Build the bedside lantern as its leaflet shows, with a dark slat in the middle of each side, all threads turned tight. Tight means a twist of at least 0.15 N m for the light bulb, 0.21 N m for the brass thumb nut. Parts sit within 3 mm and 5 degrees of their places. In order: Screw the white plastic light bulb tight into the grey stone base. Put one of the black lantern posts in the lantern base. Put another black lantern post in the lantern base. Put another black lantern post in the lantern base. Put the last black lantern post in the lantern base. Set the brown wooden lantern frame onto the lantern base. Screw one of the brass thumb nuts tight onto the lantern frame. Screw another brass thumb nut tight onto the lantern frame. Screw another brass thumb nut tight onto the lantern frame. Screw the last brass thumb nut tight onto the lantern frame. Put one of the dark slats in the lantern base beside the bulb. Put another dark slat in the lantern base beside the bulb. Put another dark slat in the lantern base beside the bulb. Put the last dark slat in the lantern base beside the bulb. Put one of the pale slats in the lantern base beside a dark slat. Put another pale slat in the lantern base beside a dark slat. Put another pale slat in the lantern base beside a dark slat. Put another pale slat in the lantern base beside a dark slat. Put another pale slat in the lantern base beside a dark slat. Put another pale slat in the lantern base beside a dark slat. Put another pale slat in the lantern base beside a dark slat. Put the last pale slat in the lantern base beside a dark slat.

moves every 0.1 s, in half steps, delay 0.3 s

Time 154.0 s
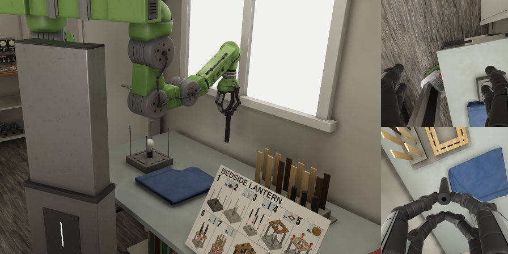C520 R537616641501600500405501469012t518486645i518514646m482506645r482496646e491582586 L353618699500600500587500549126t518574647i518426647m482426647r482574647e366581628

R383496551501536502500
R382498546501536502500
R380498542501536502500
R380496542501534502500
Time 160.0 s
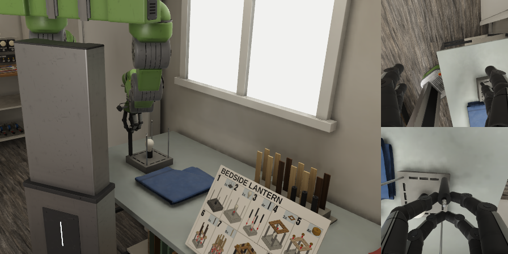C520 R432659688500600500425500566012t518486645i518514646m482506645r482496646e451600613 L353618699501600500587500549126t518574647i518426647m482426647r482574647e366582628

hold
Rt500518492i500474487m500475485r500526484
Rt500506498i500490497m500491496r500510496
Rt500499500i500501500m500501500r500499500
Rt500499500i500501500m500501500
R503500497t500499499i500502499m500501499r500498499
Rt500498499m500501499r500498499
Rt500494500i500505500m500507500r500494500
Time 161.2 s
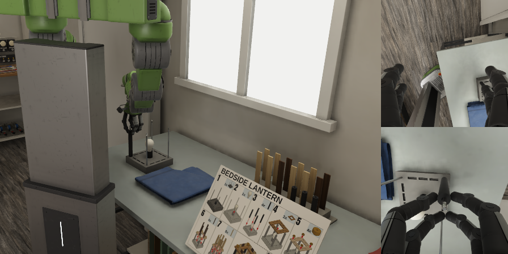C520 R432660688500600500425500566020t518481645i518518646m482510645r482492646e451600613 L353618699501600500587500549126t518574647i518426647m482426647r482574647e366582628

R500486497i500501500r500496500
R502474496t501500500
R502458496t500501500
R506444495t500499500i500499500r500501500
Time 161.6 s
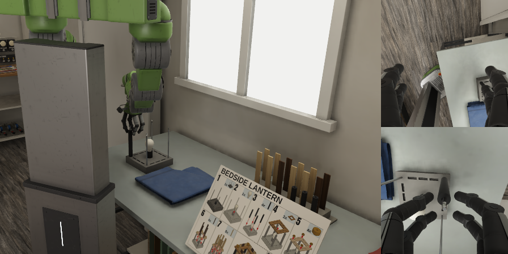C520 R431660688500600500425500566033t518475646i518524647m482523646r482477646e451600613 L353618699501600500587500549126t518574647i518426647m482426647r482574647e366582628

R524430485500494500500t500503499i500494498m500494499r500506498
R551428470499488498500t500501500i500499500m500499500r500501500
R582454454499482498500r500499500
R605484441498476501500m500502501
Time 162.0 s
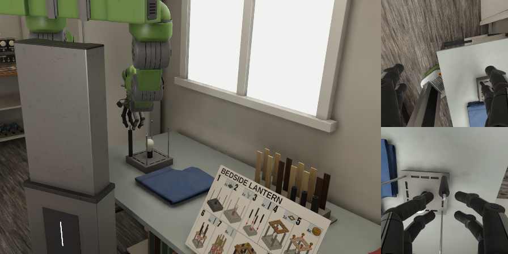C520 R432652688500600501425500566034t519475646i518525647m482524646r482476647e451599613 L353618699501600500587500549126t518574647i518426647m482426647r482574647e366582628

R616500435497472500500
R618500435499472498500i500501500
R617502437499472498500
R617502439499470498500
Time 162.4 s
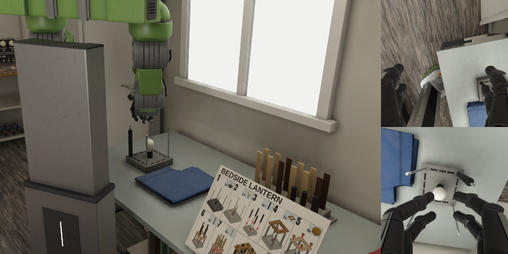C520 R447642679500600501417499556031t519476646i518523646m482523646r482477646e459602605 L353618699501600499587500549126t518574647i518426647m482426647r482574647e366582628

R621502444499468498500
R623502447497468497500
R623502450497466497500
R624502451499464498500
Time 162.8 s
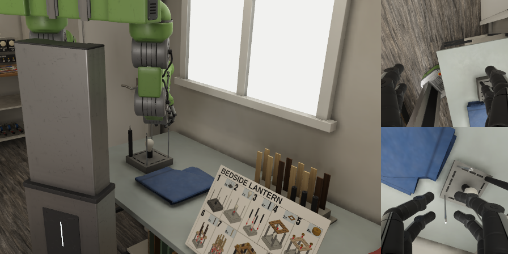C520 R476642665499600501406499534032t519476646i518524646m482524647r482476646e471605590 L353618699501600500587500549126t518574647i518426647m482426647r482574647e366582628

R622504448499462498500
R619502443499462498500
R617502437499462498500
R613502429499462498500
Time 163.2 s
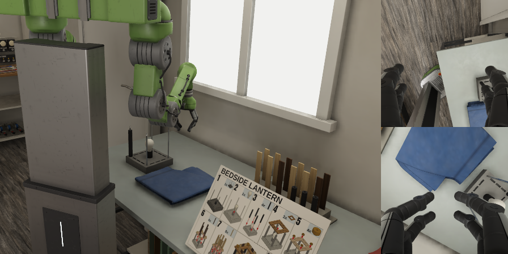C520 R499642656499600501401499513032t519476646i518524646m482524647r482476646e476603585 L353618699501600500587500549126t518574647i518426647m482426647r482574647e366582628

R608500423500462497500
R603500417500462497500
R596502410499462498500
R592502405499462498500
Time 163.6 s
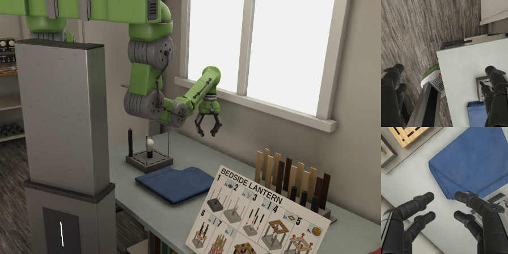C520 R527643640499600500402499481032t519476646i518524646m482524647r482476646e485600579 L353618699501600500587500549126t518574647i518426647m482426647r482574647e366582628

R584502399499462498500
R579502395499464498500
R580500397499464498500
R582500398500466497500
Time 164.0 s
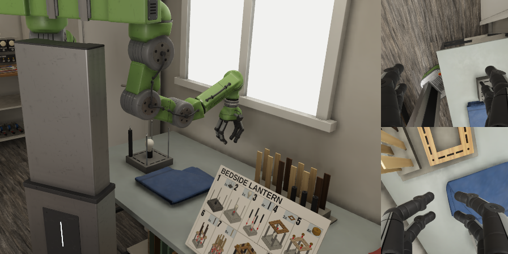C520 R545643624499600501410500457032t519476646i518524646m482524647r482476646e489598574 L353618699501600500587500549126t518574647i518426647m482426647r482574647e366582628

R586502400500468497500
R590502405499468498500
R592500408499470498500
R595500411499472498500
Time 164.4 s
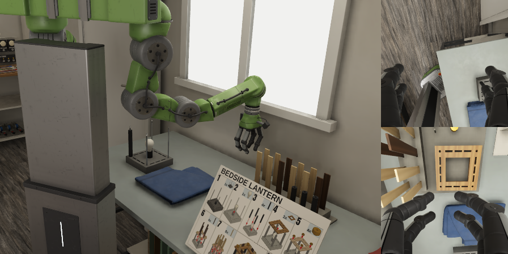C520 R562643602499600501425500434032t519476646i518524646m482524647r482476646e495596569 L353618699501600500587500549126t518574647i518426647m482426647r482574647e366582628

R595502411499472498500
R587508417500474497500
R563530441500482497500
R535552464499490496500
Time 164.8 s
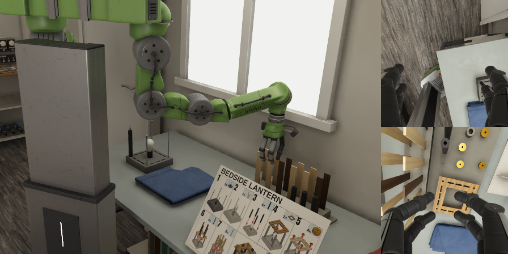C520 R585644579499600501444500417032t519476646i518524646m482524647r482476646e513589563 L353618699501600500587500549126t518574647i518426647m482426647r482574647e366582628

R514556485
R502544499
R497524503499500498500
hold
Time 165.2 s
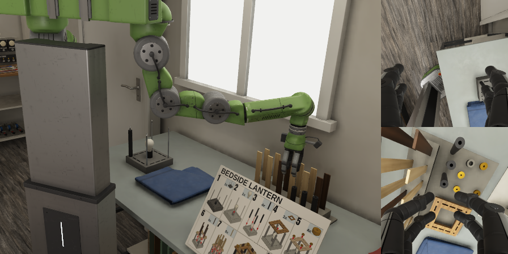C520 R597650568499600501454500411032t519476646i518524646m482524647r482476646e520589560 L354617699500600500587500549126t518574647i518426647m482426647r482574647e366582628

hold
hold
hold
hold
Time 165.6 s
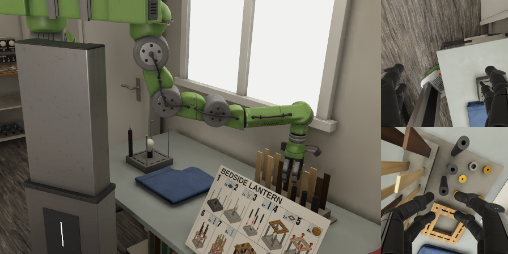C520 R597657568500600500454500411032t519476646i518524646m482524647r482476646e520591561 L354618699500600500587500549126t518574647i518426647m482426647r482574647e366582628

R494500500
R493500501
R496498501
hold
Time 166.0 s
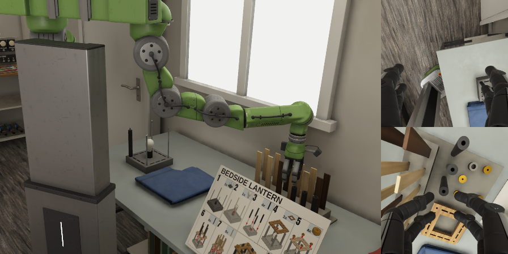C520 R597657568500600500454500411032t519476646i518524646m482524647r482476646e520591561 L354617699500600500587500549126t518574647i518426647m482426647r482574647e366582628

hold
R499520498t500501500i500499500m500499500r500501500
R499540498t500503499i500495499m500494498r500505499
R497546500t500501500i500498500m500499500r500502500
R497538500t500503500i500495499m500494499r500505499
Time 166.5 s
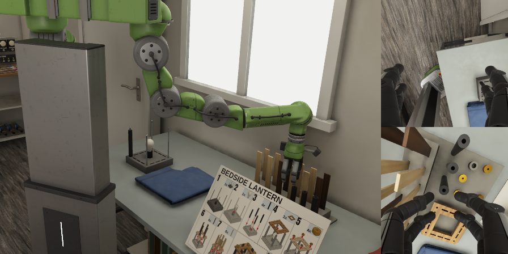C520 R597657569500600500454500411032t519476646i518524646m482524647r482476646e520592561 L354617699500600500587500549126t518574647i518426647m482426647r482574647e366582628

R497522500t500511497i500485495m500484495r500515495
R499504498502500499500t500503501i500496501m500497501r500503501
Rt500503501i500498502m500498502r500501502
Rt500497501i500505502m500501503r500499503
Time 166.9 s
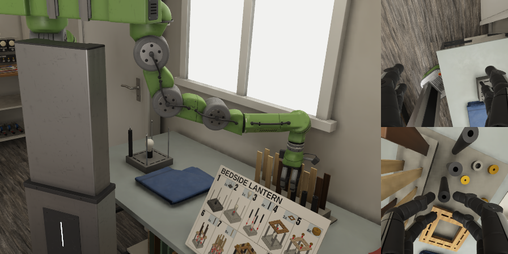C520 R596667569499600500454500411025t519479646i518520646m482519646r482480646e521594561 L354617699500600500587500549126t518574647i518426647m482426647r482574647e366582628

Rm500496501r500503501
Rm500494500r500505500
Rm500494500r500505500
Rm500494500r500505500
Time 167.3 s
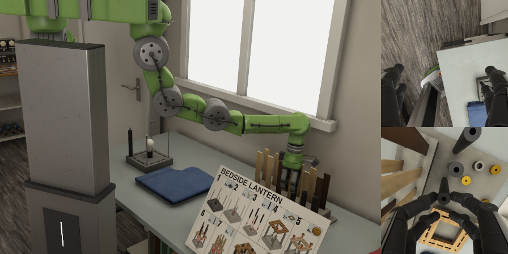C520 R597667569500600500454500411020t519482647i518518647m482514647r482485647e520595561 L354617699500600500587500549126t518574647i518426647m482426647r482574647e366582628

Rm500495500r500505500
Rr500506500
Rt500505499i500492498m500492497r500507497
Rt500515495i500478491m500478488r500521489
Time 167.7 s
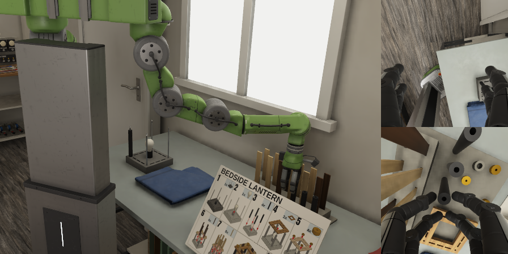C520 R597667569500600500454500411024t519480646i518520647m482507647r482491647e520595561 L354617699500600500587500549126t518574647i518426647m482426647r482574647e366582628

Rt500504500i500496500m500498499r500503499
Rt500503499i500496499m500492496r500507497
Rt500512495i500483493m500479488r500521489
Rt500521489i500469483m500466477r500533478
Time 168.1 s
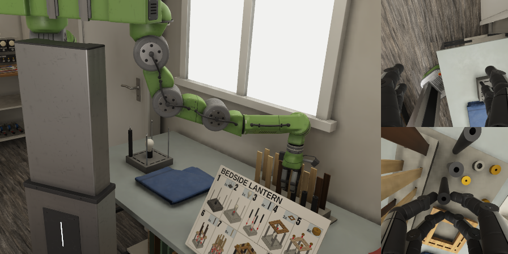C520 R597667569500600500454500411014t519484646i518514645m482504647r482494646e520595561 L354617699500600500587500549126t518574647i518426647m482426647r482574647e366582628

Rt500523488i500467481m500464475r500535476
R499494498t500523488r500535476
R499474498
R499446498
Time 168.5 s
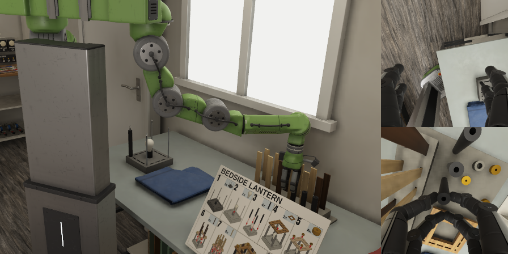C520 R597667569500600500454500411013t519485645i518514645m482504646r482494646e520595561 L354617699500600500587500549126t518574647i518426647m482426647r482574647e366582628

R496414498
R496388498
R497374497
R497368500
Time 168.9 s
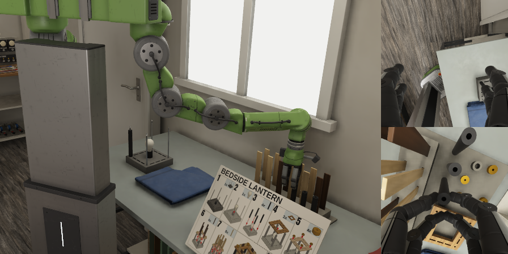C520 R597659569500600500454500411012t519486645i518514645m482504646r482494646e520591561 L354617699500600500587500549126t518574647i518426647m482426647r482574647e366582628

R494370505500498503500
R486378517500496503500
R461416552498490501500
R434460586500482500500
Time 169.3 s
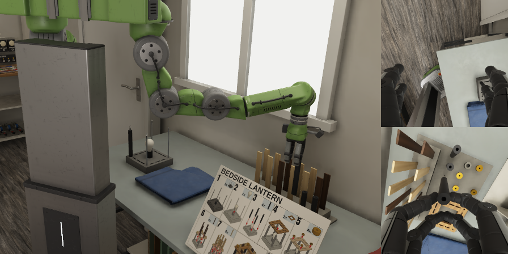C520 R597636568501600500454501411012t519486645i518514645m482504646r482494646e520583561 L354617699500600500587500549126t518574647i518426647m482426647r482574647e366582628

R421486602501478502500
R418492604500478503500
R418496604500478503500
R418498604501478502500
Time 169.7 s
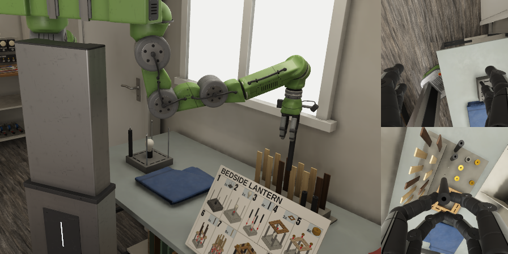C520 R587617582501600500463501407012t519486645i518514645m482504646r482494646e512575567 L354617699500600500587500549126t518574647i518426647m482426647r482574647e366582628

R420498603501478502500e459514532
R417498603501478502500e466516534
R416498601501478502500e468508533
R414498600501476502500e470502533
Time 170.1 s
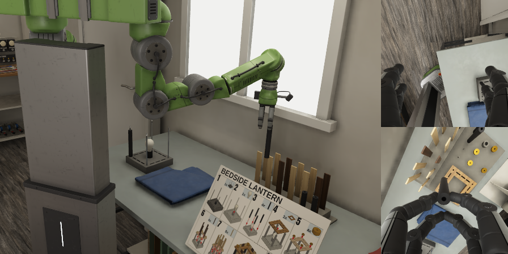C520 R572617602501600500476500403012t519486645i518514645m482504646r482494646e504576572 L353618699500600500587500549126t518574647i518426647m482426647r482574647e366582628

R412496597501476502500e472500535
R411496592500476500500e472500535
R407496588500476500500e472500535
R403498583501476502500e470502533
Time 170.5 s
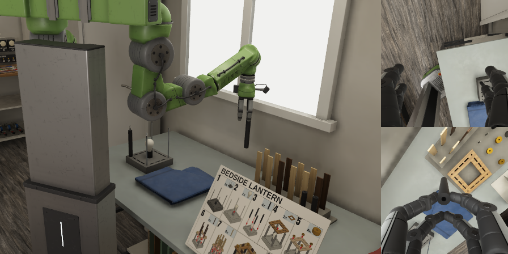C520 R552616628500600500496500400012t519486645i518514645m482504646r482494646e495578581 L353618699500600500587500549126t518574647i518426647m482426647r482574647e366582628

R398498577501476502500e470504533 Le500498503
R394496573501476502500
R391496570501476502500
R391496567501476502500
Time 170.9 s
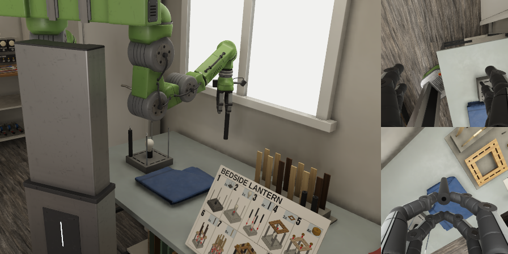C520 R531616647501600500514500401012t519486645i518514645m482504646r482494646e488578588 L353618699500600500587500549126t518574647i518426647m482426647r482574647e366582628

R391496567501478502500
R390498568501480502500
R391498570501480502500e467482547
R394496570501480502500e466472550
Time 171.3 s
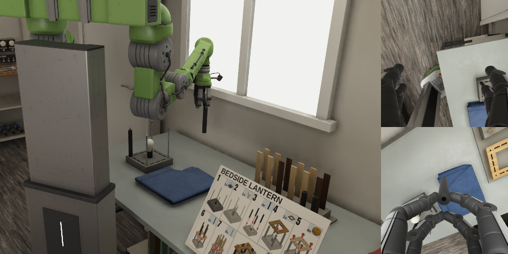C520 R508615663501600499531499405012t519486645i518514645m482504646r482494646e480578596 L353618699500600500587500549126t518574647i518426647m482426647r482574647e366582628

R395496571504482502500e463478555
R397498573504484502500
R398496574501484502500
R398496574501482502500
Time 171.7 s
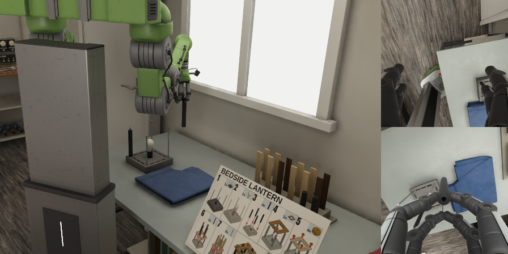C520 R487615677501600499544499410012t519486645i518514645m482504646r482494646e474574604 L353618699501600500587500549126t518574647i518426647m482426647r482574647e366581628

R402496570503484500500
R414496563504486502500
R440502544504490502500
R466508524504494502500
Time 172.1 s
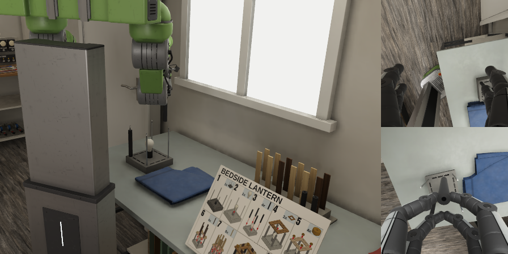C520 R461615695500600499556499417012t519486645i518514645m482504646r482494646e462567622 L353618699500600500587500549126t518574647i518426647m482426647r482574647e366581628

R489506509
hold
hold
hold
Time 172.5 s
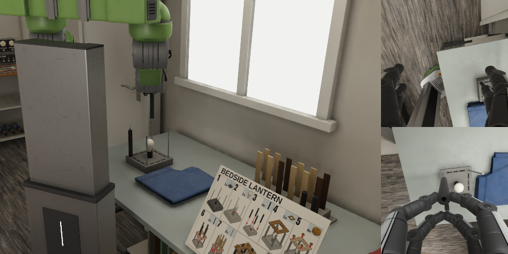C520 R449616704500600499562499421012t519486645i518514645m482504646r482494646e458565628 L353618699501600500587500549126t518574647i518426647m482426647r482574647e366581628

hold
R500500497
R502502496
R503504495
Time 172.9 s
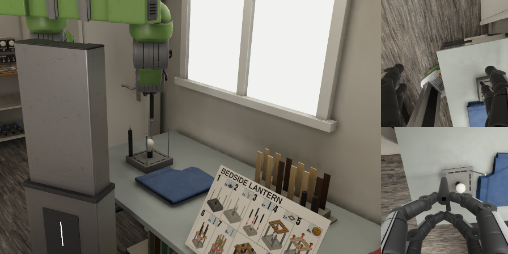C520 R449616705500600501562501421012t519486645i518514645m482504646r482494646e458565628 L353618699501600500587500549126t518574647i518426647m482426647r482574647e366581628

R503506495
R503508495
R502508496499500498500
R502508496
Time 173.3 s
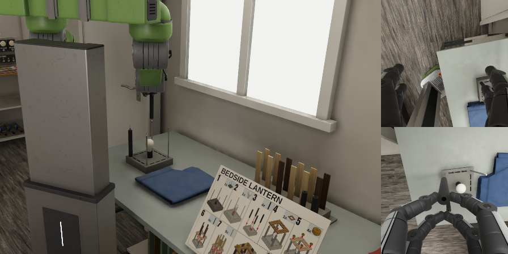C520 R449617705500600501562501421012t519486645i518514645m482504646r482494646e458566628 L353618699501600500587500549126t518574647i518426647m482426647r482574647e366581628

R500508497
R502510496
R502506496
hold
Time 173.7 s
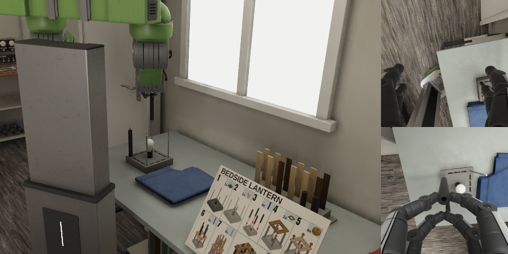C520 R449619705500600500562500421012t519486645i518514645m482504646r482494646e458566628 L353618699501600500587500549126t518574647i518426647m482426647r482574647e366581628

hold
hold
hold
hold
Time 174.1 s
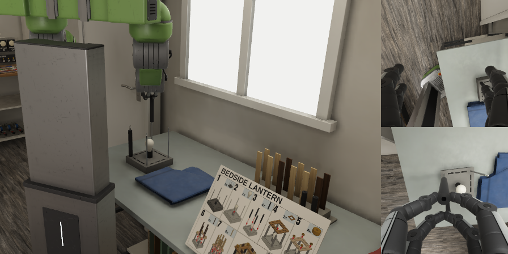C520 R449621705500600500562500421012t519486645i518514645m482504646r482494646e458567628 L353618699501600500587500549126t518574647i518426647m482426647r482574647e366581628

R503498495
R505498493
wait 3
R500518494
R500538494
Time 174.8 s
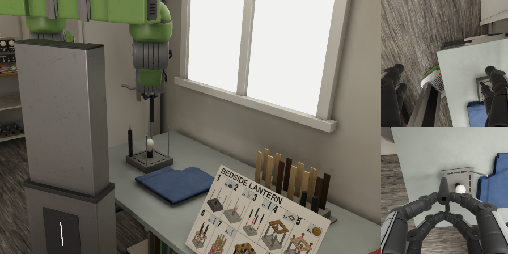C520 R449621704501600500562500421012t519486645i518514645m482504646r482494646e458568628 L353618699501600500587500549126t518574647i518426647m482426647r482574647e366581628

R502548496
R502552499
R502552499
R502550496501500502500
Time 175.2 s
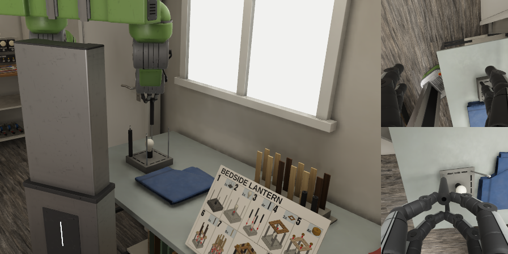C520 R449628704501600500562499421012t519486645i518514645m482504646r482494646e458571627 L353618699501600500587500549126t518574647i518426647m482426647r482574647e366581628

R500550494
R500552494
R502550496
R502550496
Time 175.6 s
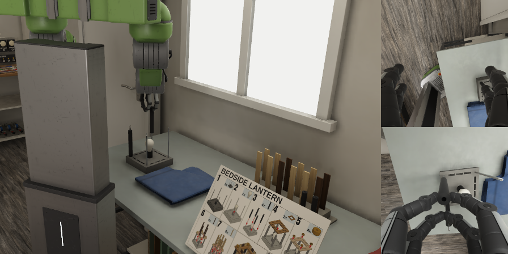C520 R449638704500600500562500421012t519486645i518514645m482504646r482494646e458575627 L353618699501600500587500549126t518574647i518426647m482426647r482574647e366581628

R502552496t500522489i501467480
R502550496
R502542496
R502532496
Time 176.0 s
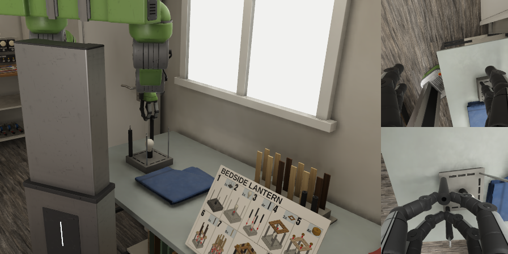C520 R449651704500600500562500421012t519486645i518513645m482504646r482494646e458580628 L353618699501600500587500549126t518574647i518426647m482426647r482574647e366581628

R502520496
R502512496
R502504496
hold
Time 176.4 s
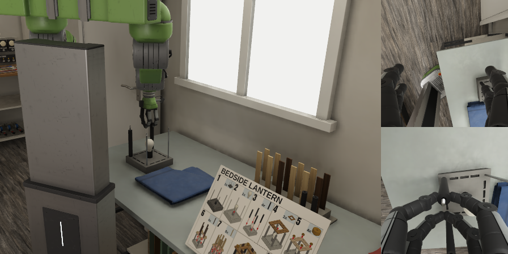C520 R449659704500600500562500421012t519485645i518513645m482504646r482494646e458581629 L353618699501600500587500549126t518574647i518426647m482426647r482574647e366581628

hold
R502498496t500517493i501474487m500472483r500528484
Rt500506498i500491497m500490496r500510496
Rt500499500i500501500m500501500r500499500
hold
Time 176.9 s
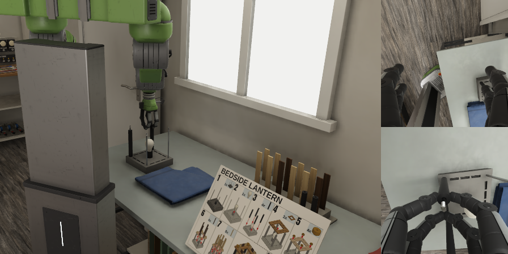C520 R449660704500600500562500421012t519485645i518513645m482504646r482494646e458581629 L353618699501600500587500549126t518574647i518426647m482426647r482574647e366581628

Rt500499499i500501499m500501499r500499499
Rt500498499i500502499m500501499r500498499
Rt500494500i500505500m500506500r500494500
Rt500491501i500509501m500514500r500486500
Rt500493501i500507501m500515500
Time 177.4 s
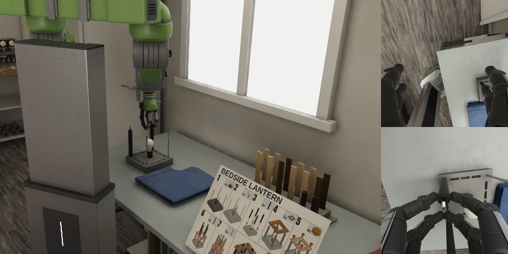C520 R449660705500600500562500421017t519483646i518516646m482506647r482492647e458581629 L353618699501600500587500549126t518574647i518426647m482426647r482574647e366581628

Rt500497501i500503501
R500496494t500499500i500502500m500508500r500494500
R500486494t500501500i500501500
R502472496
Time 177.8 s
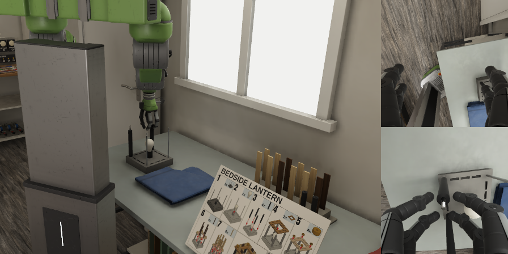C520 R449660705500600500562500421032t519475646i518523646m482517646r482481646e458581629 L353618699501600500587500549126t518574647i518426647m482426647r482574647e366581628

R502456496
R506444492m500499500
R526432478500504500500t500502500i500496500m500495499r500504499
R550432457500508500500t500501500i500500501m500499500r500501500
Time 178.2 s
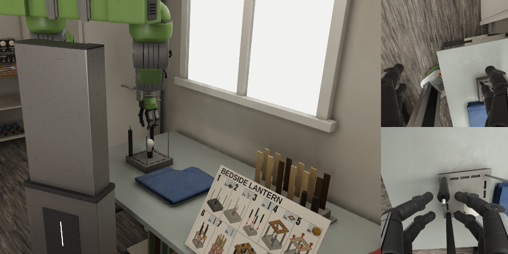C520 R449657705500600500562500421034t519475646i518524646m482524646r482476646e458581628 L353618699501600500587500549126t518574647i518426647m482426647r482574647e366581628

R579456435498512501500t500502499i500497499m500496499r500504499
R598484421497516500500t500500501i500501501m500502501r500499501
R607500416497516500500
R607502416497516500500i500502501r500498501
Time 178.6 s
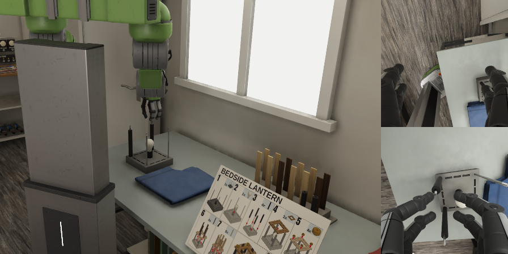C520 R454644701500600501560501420030t519476646i518523646m482522646r482477646e461584622 L353618699501600499587500549126t518574647i518426647m482426647r482574647e366581628

R606502417497518500500m500501500
R606502417497518500500
R607504416499518498500
R606504415499520498500
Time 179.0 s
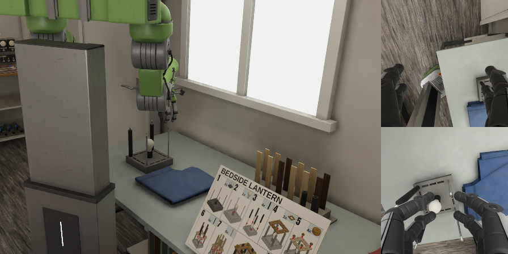C520 R476642683499600501550501413031t519476647i518524647m482523647r482477647e470592607 L353618699501600500587500549126t518574647i518426647m482426647r482574647e366581628

R606502415497520500500
R606502415497520500500
R606504415497522500500
R605502413499524498500
